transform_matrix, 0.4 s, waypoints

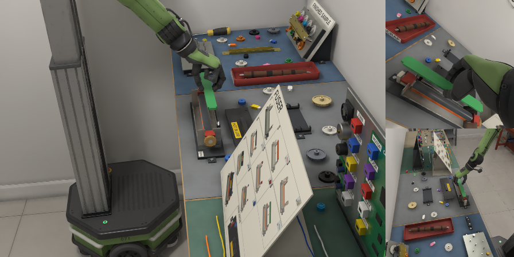R 356 -450 126, -2 -5 -100, 100 -3 -2, 24, tips 15 27 124, 24 66 125, 7 66 125, -10 42 56. Base. Camera 176 -1815 843, 8 84 -53, 99 -13 -6
matrix: 0.033 0.999 -0.018 0.356 0.998 -0.034 -0.049 -0.450 -0.050 -0.016 -0.999 0.126; gripper: 0.024; thumb: 0.015 0.027 0.124; index: 0.024 0.066 0.125; middle: 0.007 0.066 0.125; ring: -0.010 0.042 0.056
base: 0.000 0.000 0.000

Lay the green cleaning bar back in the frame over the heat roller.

matrix: 0.032 0.999 -0.014 0.339 0.999 -0.032 -0.003 -0.486 -0.003 -0.014 -1.000 0.107; gripper: 0.009; thumb: 0.016 0.035 0.122; index: 0.023 0.062 0.124; middle: 0.006 0.061 0.123
